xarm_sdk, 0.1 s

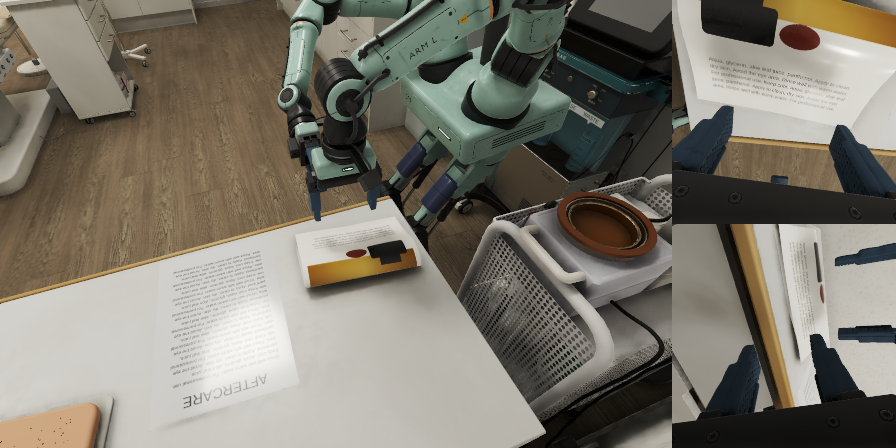R 414 199 816, 2 94 -34, 1 34 94, 50. L 407 337 864, -1 -2 -100, 100 -8 -1, 94. Camera 554 759 1308, -20 -64 -74, -95 33 -3
right.set_servo_cartesian([413.8, 198.5, 816.1, 110.1, 0.0, 178.5])
right.set_gripper_position(453)
left.set_servo_cartesian([406.8, 337.4, 864.0, -179.7, 1.2, 85.4])
left.set_gripper_position(850)

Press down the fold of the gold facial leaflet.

right.set_servo_cartesian([418.8, 179.4, 809.1, 110.1, 0.0, 180.0])
left.set_servo_cartesian([403.5, 298.0, 825.0, -179.6, 1.8, 85.4])
